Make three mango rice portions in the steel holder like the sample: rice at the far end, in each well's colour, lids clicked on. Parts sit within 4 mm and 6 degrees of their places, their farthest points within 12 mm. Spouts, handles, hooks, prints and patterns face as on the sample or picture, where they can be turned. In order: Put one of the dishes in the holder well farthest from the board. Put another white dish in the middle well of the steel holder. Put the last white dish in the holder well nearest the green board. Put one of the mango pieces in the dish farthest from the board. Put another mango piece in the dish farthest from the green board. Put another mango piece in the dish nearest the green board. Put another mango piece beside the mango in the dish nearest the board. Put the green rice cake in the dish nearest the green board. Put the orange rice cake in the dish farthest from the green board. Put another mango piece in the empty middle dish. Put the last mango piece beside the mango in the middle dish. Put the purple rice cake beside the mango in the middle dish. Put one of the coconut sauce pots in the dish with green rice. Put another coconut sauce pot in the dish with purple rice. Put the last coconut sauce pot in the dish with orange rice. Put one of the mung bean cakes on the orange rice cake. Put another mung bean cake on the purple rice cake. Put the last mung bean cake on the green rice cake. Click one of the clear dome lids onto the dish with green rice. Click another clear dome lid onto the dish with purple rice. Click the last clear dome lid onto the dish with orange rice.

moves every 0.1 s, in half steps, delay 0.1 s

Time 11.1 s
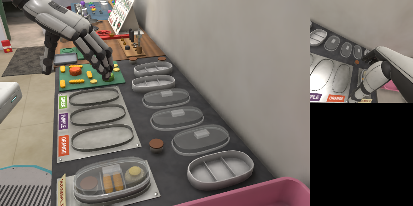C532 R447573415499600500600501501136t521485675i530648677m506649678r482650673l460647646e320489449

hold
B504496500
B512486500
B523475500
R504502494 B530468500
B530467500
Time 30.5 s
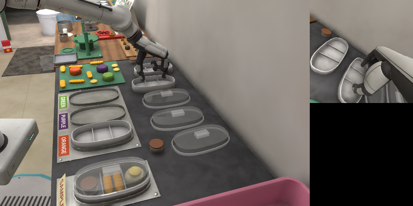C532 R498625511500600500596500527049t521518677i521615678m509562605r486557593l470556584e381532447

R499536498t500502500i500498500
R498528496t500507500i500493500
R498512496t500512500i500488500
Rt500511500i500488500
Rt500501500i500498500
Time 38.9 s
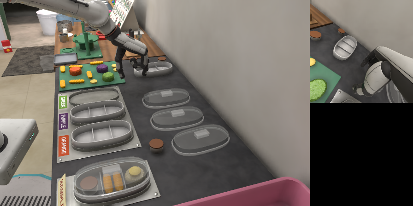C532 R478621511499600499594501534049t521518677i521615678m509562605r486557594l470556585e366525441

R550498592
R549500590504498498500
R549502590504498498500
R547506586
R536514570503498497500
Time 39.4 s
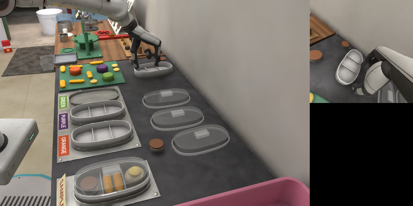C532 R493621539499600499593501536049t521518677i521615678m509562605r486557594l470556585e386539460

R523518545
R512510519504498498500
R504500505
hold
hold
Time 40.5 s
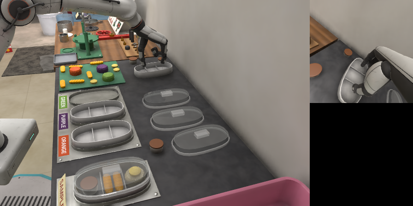C532 R498624547500600500593500538049t521518677i521615678m509562605r486557594l470556585e390543464

R498510496
R498522496
R499532498
R497534499t500504500i500497500
R497526499t500509500i500492500
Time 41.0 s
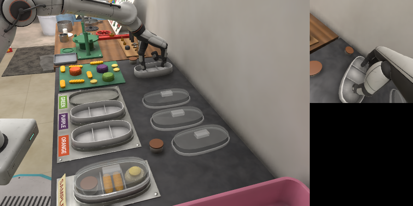C532 R498630547500600500593500538049t521518677i521615678m509562605r486557594l470556585e391544465

R499510498t500513500i500488500
Rt500511500i500488500
Rt500502500i500497500l500500499
R497498499t501504499i501495499m500500497r500500497l500500497
Rt501508498i501491498m500499495r500500496l501500496
Rr500500496l501501496
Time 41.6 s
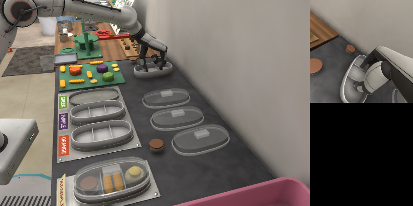C532 R498633547500600500593500538035t521527677i521606678m509562605r486557593l470556584e391544465

Rt501511499i501490499m500500495r500500496l501501496
Rm500500495r500500496l501501497
Rr500501496l501501497
R499496498m500500496r500501496l500501497
R499486498m500500496r500501496l500501497
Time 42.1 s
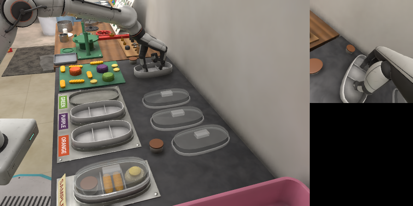C532 R498633547500600500593500538034t521528677i522605678m509561597r486557586l470557578e391544465

R498472496
R497456497t500510498i501489498m500501496r499501497l500501497
R494446496
R478442479m500502498r499502498
R461446458500502500500m500502498r500502498
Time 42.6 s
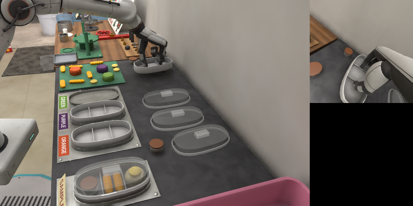C532 R497625547500600500593500538034t521528677i522605678m509562591r486558581l469559573e390542464

R445462441
R434482430500504500500
R430494426498504501500
R430498426
R427500424499502503500
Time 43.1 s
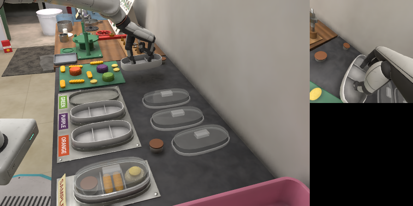C532 R483616532501600501593499535035t521527676i522604678m509564589r486560580l469559573e374530450

R427498424499504503500
R428498426
R428500426497502503500
R430500426497502503500
R430498426498504501500
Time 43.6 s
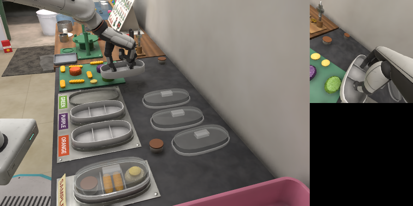C532 R463616512501600501594499533035t521527676i522604678m509564589r486560580l469559573e354523434

R430502426
R430510427497502503500
R434524430
R441536436497502503500
R456542451499504503500
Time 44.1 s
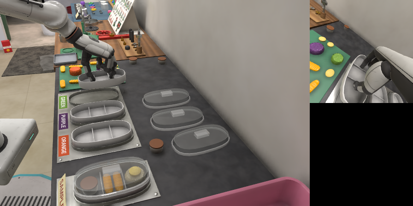C532 R444619492501600501595498531035t521527676i522604678m509564589r486560580l469559573e333524419

R472536470
R487522486
hold
hold
R500498500498500501500
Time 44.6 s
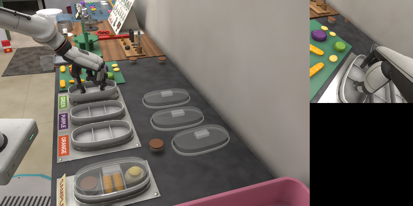C532 R437626485501600501596499529035t521527676i522604678m509564589r486560580l469559573e327526415

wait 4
R500500500
hold
hold
hold
R502506499
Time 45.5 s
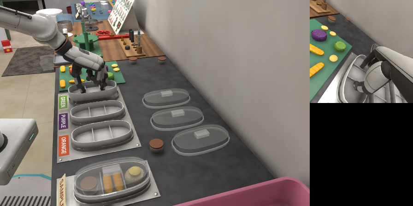C532 R437626485500600500596500529035t521527676i522604678m509564589r486560580l469559573e327525415

R504512498
R503518497
R501520497t501508499i501493499r499501499
R500516500t500503500i500498500r500501500
R500508500t500499500i500501500r500499500
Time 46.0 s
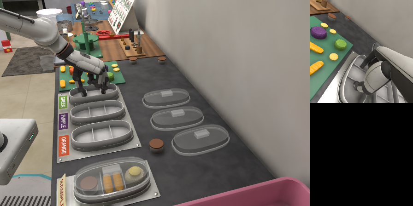C532 R438631485500600500596500529036t521527677i522605678m509564589r486561580l469559573e329525417

R499502498t500499500i500501500r500499500
Rt500498500i500502500
R499500498t500498500i500502500
Rt500494500i500505500m500499503r500500502l500499502
Ri500506500m500499508r500497504l500498505
Rm500499508r500498508l500498504
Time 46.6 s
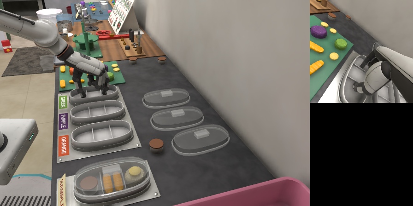C532 R438631485500600500596500529044t521521677i521611678m509563592r486559582l469558575e330525417

Rm500500509r500499506l501498508
Rm500500508r500500504
R499496498m500499507r500500503l501499506
R499488498r500500503
R500478500r500500503
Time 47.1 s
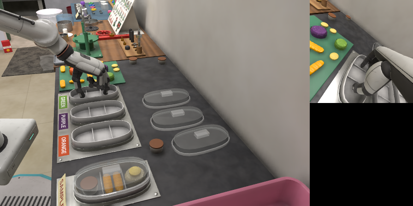C532 R438630485500600500596500529046t521520677i521613678m509562604r486557590l470555584e329525416

R500466500m500500501r500500503
R498458501500496500500t500503500i500497500r500500503
R492462508500484500500t500509500i500492500
R485474515500470500500t500512500i500488500
R481484521500464500500t500512500i500488500
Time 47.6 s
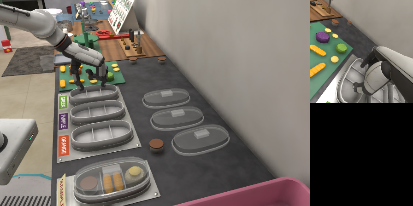C532 R436622486501600500593500538039t521525677i521608678m509562605r486557594l470555584e326526414

R478490525501462502500t500510500i500489500
R477494527501462502500t500503500i500494500
R475498528503464501500t501503500i500496500
R474500526503462501500t501500500i500497500
R474500526503462501500t500505499i500494499m500500498r500500498l500500499
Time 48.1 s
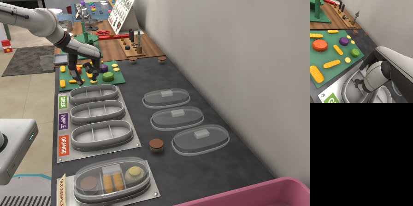C532 R430620494501600499574500568022t521535677i522596678m509562605r486557594l470555584e325526414

R477498527501464502500t499500500i500499500m499500500r499500500l500500501
R477500527501464502500t500502500
R475500528503462501500r500500501
R474502526503462501500t500501500i499501500m500500501l501500500
R474502526501464502500
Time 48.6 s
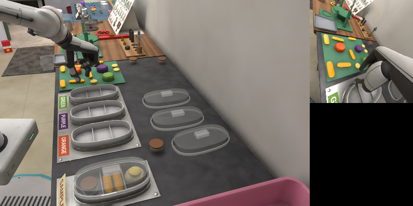C532 R423620501501600499545500589019t521538677i522594678m508562605r486557594l469555585e328525417

R475502528502464504500
R474502526502462504500
R476502525501462502500
R474506526501464502500i501500500
R477508527501464502500
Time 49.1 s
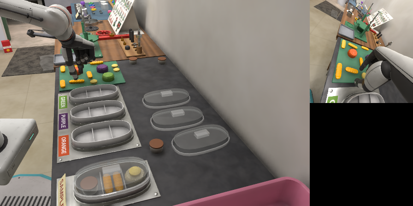C532 R416621510501600500507500600019t521538676i522595678m509562606r486557594l470555585e337523421

R478512525501464502500
R480514519501468502500
R489510509501482502500i499500500
hold
hold
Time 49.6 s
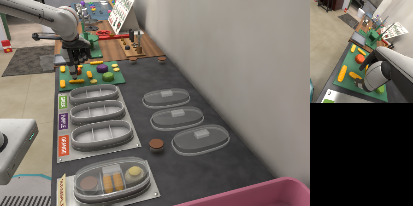C532 R412623514501600500485500599019t521538676i522595678m509562606r486557594l470555585e343522426

hold
R499500498
R499506498
R503516497500502500500
R503526497500504500500
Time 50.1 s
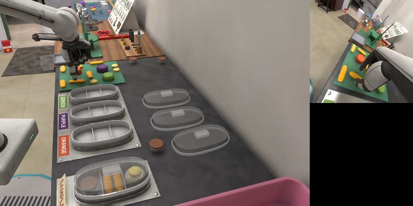C532 R412624514500600500485500599019t521538676i522595678m509562606r486557594l470555585e343522426

R501532497
R499528498t500505500i500494500
R499516498t500511500i501488500
R501504497t500511500i501487500
Rt500510500i501493499
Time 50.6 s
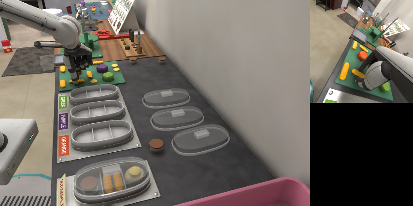C532 R412631514500600500487500599008t521545677i523587679m509562606r486557594l470555585e346522427

Rt500500499
Rt500503498i500493497m500500497r500500497l500500498
Rt500504498m500499495r500500496l501500496
Rt501507498r500500496
Ri501495499m500500495r500500496l501501496
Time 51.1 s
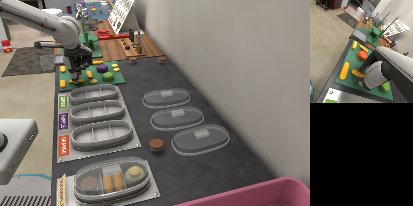C532 R412631514500600500487500599005t521545676i522583678m509561602r486557590l470556581e346522427

Rm500500495r500500496l501501496
Rr500500496
R499484498m500500496r500501496l500501497
R499458498m500500496r500501496l500501497
R506444482500508500500
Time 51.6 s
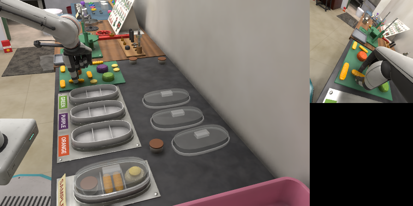C532 R412627514500600500487500599005t521546676i523583678m509562595r486558584l470557576e344522426

R519452453498522501500m500501497r499502498l500501498
R531468428499532503500
R540484414497538503500
R544496408494538502500
R543500406494538502500
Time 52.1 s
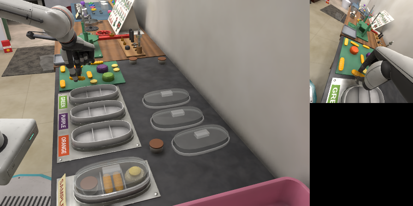C532 R420619498498600499513501599006t521546676i523583678m509563593r486559582l469558574e334523422

R543500406496538500500
R541500407494538500500
R543500406494538500500
R543502406494538502500
R543502406494538502500
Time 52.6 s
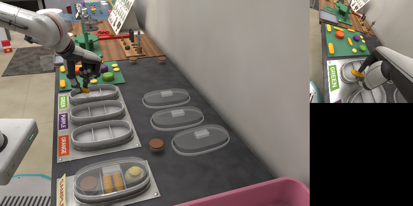C532 R431619473496600499547503588006t521546676i523583678m509563593r486559582l469558574e325525424

R544500403494538500500
R545500405494538500500
R543502406494538500500
R543502406494538500500
R543500406494538500500
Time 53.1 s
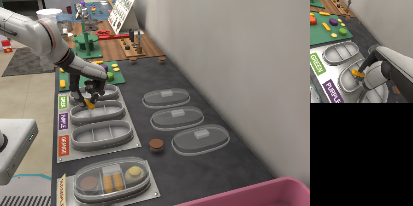C532 R444620444493600498578507562006t521546676i523583678m509563593r486559582l469558574e327525430

R545502405494540500500
R543508406494538502500
R537516417494534500500
R529524436494528500500
R518520460494518500500
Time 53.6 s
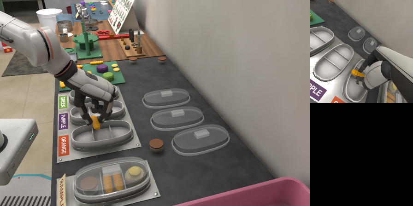C532 R454623422490599499594510533006t521546676i523583678m509563593r486559582l469558574e336523431

R507510482496508500500
hold
R500500500
hold
R500504500499500498500
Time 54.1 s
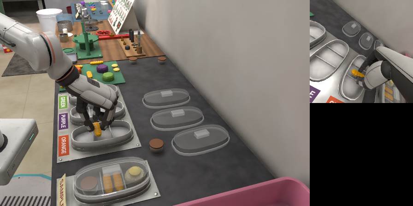C532 R455624419490599497595511530006t521546676i523583678m509563593r486559582l469558574e337523431

R500514500499502498500
R501520502
R499522503
R498518501500500500500t500503499i500497499
R499510498t499500500i500499500
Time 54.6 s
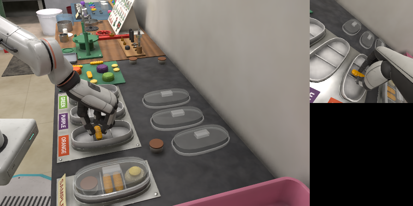C532 R455629420490599497595510529006t521546676i523584678m509563593r486559582l469558574e338523430

R499504498t500499500i500501500
Rt500499500i500502500
Rt501498500i500503500
Rt500497500i499503500
Rt500495500i499507500m500500503r500498504l500499502
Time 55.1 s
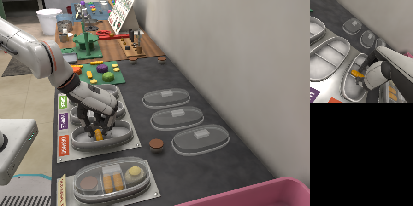C532 R455630420490599497595510529010t521543676i523586678m509563593r486559582l469558574e338523430

Rt500497500i499506500r500499506l500499505
Rm500496507r500499505l500498505
Rm500497507l500499503
Rr500500503l500500502
R500486500m500500503r500500503l501500502
